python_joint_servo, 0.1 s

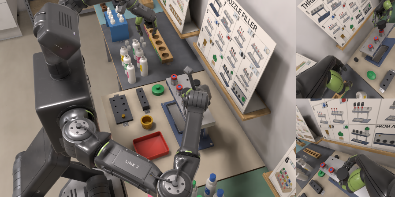R joints 83 50 -78 112 -90 49 -115, 458 -39 253, -30 65 -70, 95 25 -18, 34, tips 15 22 124, 24 70 125, 6 71 125, -10 43 56, -22 42 51. L joints 92 82 -64 125 92 -80 24, 393 304 316, -1 0 -100, -94 34 1, 21, tips 15 -22 124, 15 -72 126, 7 -43 74, -10 -41 66, -21 -39 59. Torso joints 384. Base. Camera 126 -814 1151, 15 66 -74, 96 -27 -5
right.servo_j([1.442, 0.869, -1.358, 1.947, -1.566, 0.860, -2.008])
right.gripper.move(0.034)
right.move_thumb(0.015, 0.022, 0.124)
right.move_index(0.024, 0.070, 0.125)
right.move_middle(0.006, 0.071, 0.125)
right.move_ring(-0.010, 0.043, 0.056)
right.move_little(-0.022, 0.042, 0.051)
left.servo_j([1.611, 1.437, -1.112, 2.179, 1.603, -1.388, 0.427])
left.gripper.move(0.021)
left.move_thumb(0.015, -0.022, 0.124)
left.move_index(0.015, -0.072, 0.126)
left.move_middle(0.007, -0.043, 0.074)
left.move_ring(-0.010, -0.041, 0.066)
left.move_little(-0.021, -0.039, 0.059)
torso.move(0.384)
base.move(0.000, 0.000, 0.000)

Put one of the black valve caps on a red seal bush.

right.servo_j([1.438, 0.827, -1.369, 1.947, -1.606, 0.853, -1.969])
right.gripper.move(0.019)
right.move_thumb(0.017, 0.043, 0.119)
right.move_index(0.023, 0.060, 0.123)
right.move_middle(0.005, 0.060, 0.122)
right.move_ring(-0.010, 0.044, 0.056)
left.servo_j([1.611, 1.438, -1.111, 2.180, 1.604, -1.388, 0.428])
left.move_middle(0.007, -0.044, 0.074)
